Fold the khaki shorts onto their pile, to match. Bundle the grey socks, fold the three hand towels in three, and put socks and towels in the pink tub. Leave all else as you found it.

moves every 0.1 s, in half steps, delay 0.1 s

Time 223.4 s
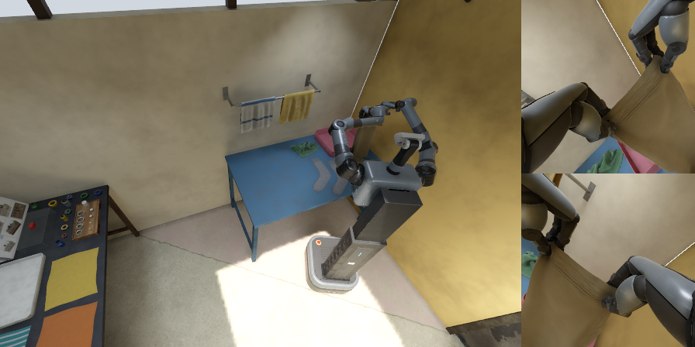C549 R744749632483597519446475580002t513537623i524553626m506558627r487547621e783739523 L711751619500597525512525404000t517460623i524447626m506448626r487452621e633719540

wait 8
R504492495 L498496494501500497500
R503488491501502497500 L499492491501498494500
R505482485499504496500 L500490486499496491500
R507480481498504494500 L500488481500496488500
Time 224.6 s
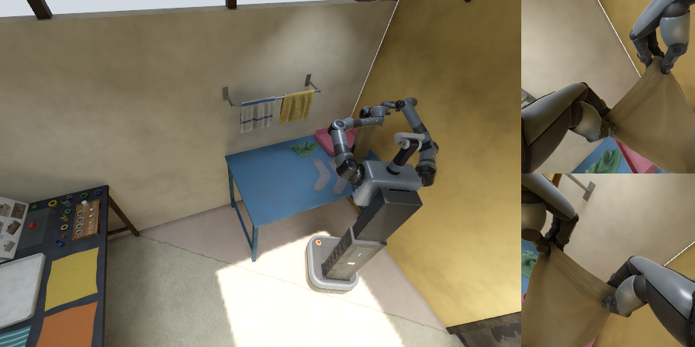C549 R745748632484597519447476581002t513537623i524553626m506558627r487547621e784739522 L712750618503597526513525404000t517460623i524447626m506448626r487452621e632719540

R507476481499504491500 L500488481500496488500
R507476481499504491500 L501488483498496487500
R507478481498504494500 L501488483498496487500
R509478480498506494500 L501488483501496487500
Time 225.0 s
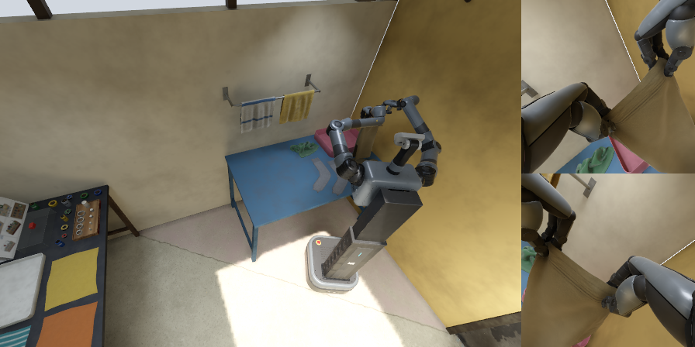C549 R746743628490598518448479583002t513537623i524553626m506558627r487547621e786738521 L713748614511596526519523404000t517460623i524447626m506448626r487452621e629720540

R509476480498506494500 L501488480501496487500
R509476480498504494500 L501488480498496487500
R509476480497504492500 L500488481498496487500
R507478481499504491500 L501490483500498488500
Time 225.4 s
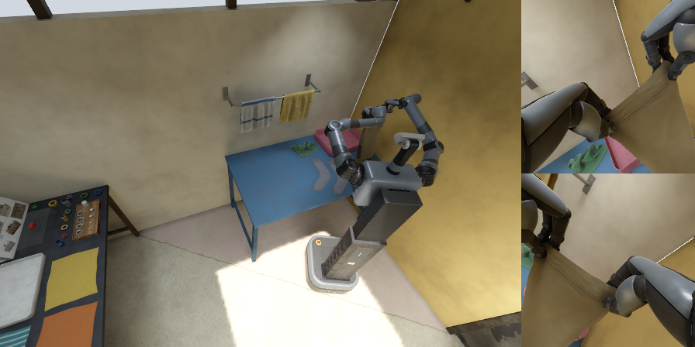C549 R748739624495598517450482585002t513537623i524552626m506558627r487547621e788736519 L714745611520594526523521405000t517460623i524447626m506448626r487452621e627720540

R506482484 L500492486501498490500e488494496
R507484488499502496500 L500492488500498493500e491494497
L498494494499498496500
hold
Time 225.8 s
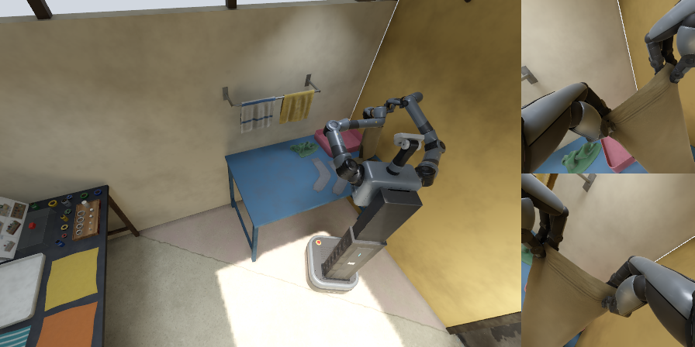C549 R748736622499599517451485586002t512537623i524552626m506558627r487547621e789734519 L715743608526593527526520406000t517460623i524447626m506448626r487452621e624720539

hold
hold
L496500498
hold
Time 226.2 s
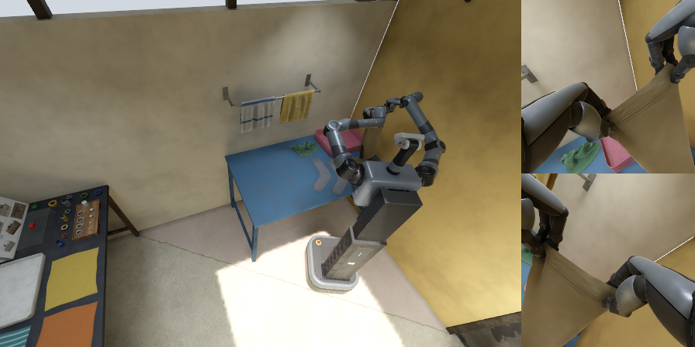C549 R748736622499599517451485586002t513537623i524552626m506558627r487547621e789734519 L715744608527592527526520406000t517460623i524447626m506448626r487452621e624720539

hold
hold
hold
hold
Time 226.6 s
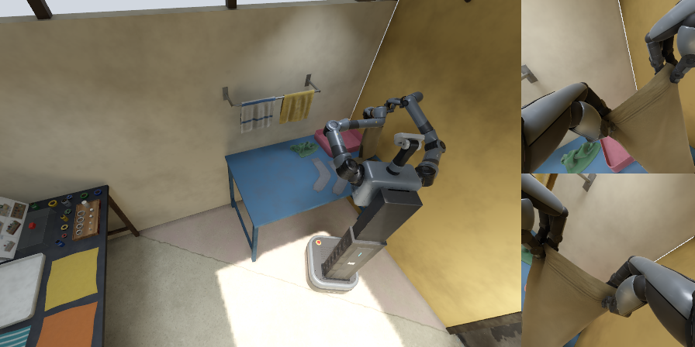C549 R748736622499599517451485586002t513537623i524552626m506558627r487547621e789734519 L715744608527592527526520406000t517460623i524447626m506448627r487452621e624720539

hold
hold
hold
R505498497499502503500 L497496499498500504500
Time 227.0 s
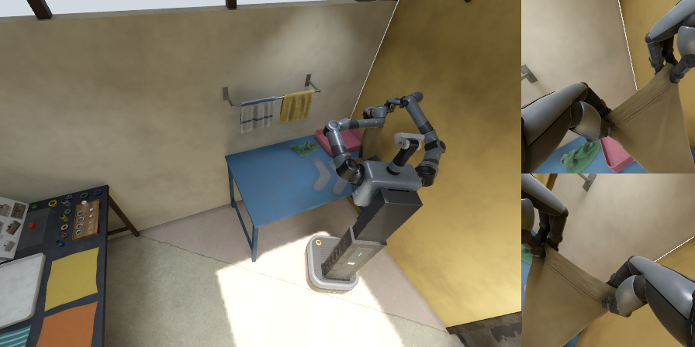C549 R748736622499599517451485586002t513537623i524552626m506558627r487547621e789734519 L715744608527592527526520406000t516460623i524447626m506448627r487452621e624720539

R506500498497502507500 L500494500497500507500
R510502501497500509500 L503490501495500510500
R513502501496500512500 L506488501494500513500
R513504501494500513500 L508488502495500515500
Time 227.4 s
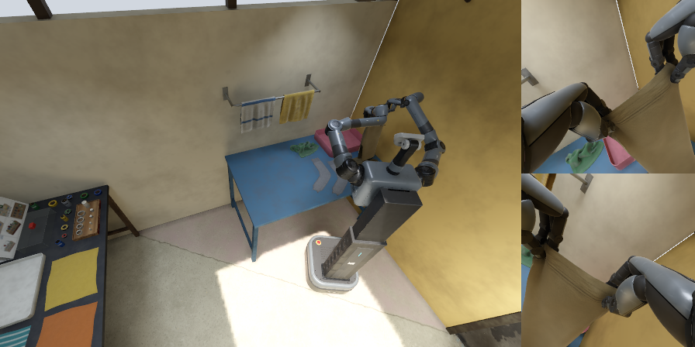C549 R749737622494599515452484586002t512537623i524552625m506558627r487547621e789734519 L716742609522595524525519405000t516460623i524447626m506448627r487452621e627719539

R513506501494500513500 L508488502495500515500
R513504501495500515500 L508486502495500515500
R513504501495500515500 L507486500495500515500
R510506501494500513500 L507486500495500515500
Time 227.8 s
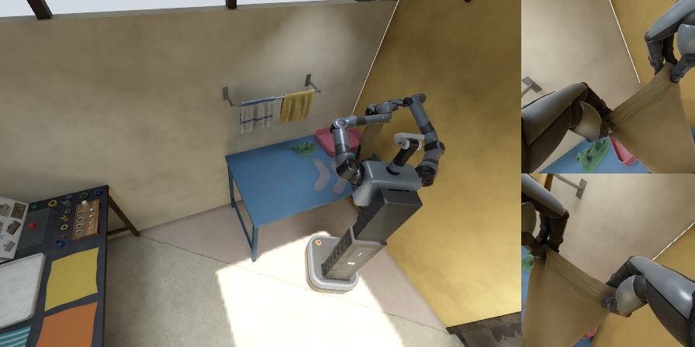C549 R751739623483598511454483587002t512537623i524552625m506558627r487547621e789736519 L718740609511597521523518404000t516460623i524447626m506448627r487452621e634716539

R510506501494500513500 L508486502494500516500
R511506502495500515500 L508486502494500516500
R511506502495500515500 L508486502494500513500
R513506501494500513500 L508486502494500513500
